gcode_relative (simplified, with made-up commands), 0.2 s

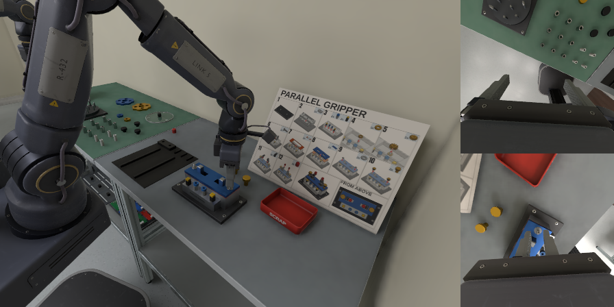R 303 -504 97, 0 0 -100, -97 -24 0, 23. L 435 296 230, 0 0 -100, 0 -100 0, 110. Base. Camera -172 -666 494, 80 28 -53, 35 -94 4

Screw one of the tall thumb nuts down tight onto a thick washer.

T1 G91 G1 X22.4 Y5.1 Z13.6 A0.0 B-0.1 C14.6 S23.5
T2 G91 G1 X-0.5 Y0.3 Z0.1
